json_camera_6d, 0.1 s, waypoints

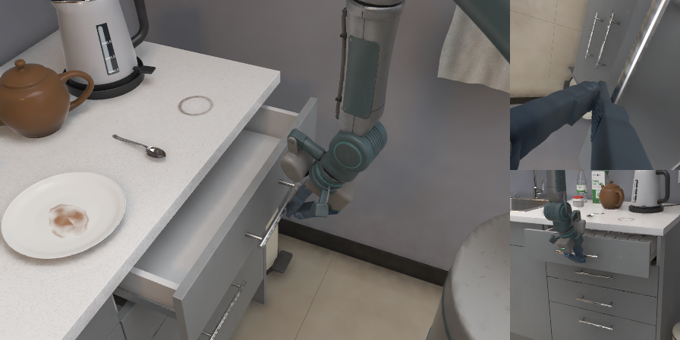R 81 81 1102, -36 50 79, -81 -58 0, 0. Camera 1573, -2 -75 -66
{"arm": {"position": [0.081, 0.081, 1.102], "rotation": [-0.456, 0.639, -0.619, -0.813, -0.582, -0.001], "gripper": 0.000}}

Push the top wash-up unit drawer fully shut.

{"arm": {"position": [0.032, 0.067, 1.119], "rotation": [-0.449, 0.620, -0.644, -0.749, -0.654, -0.106], "gripper": 0.000}}
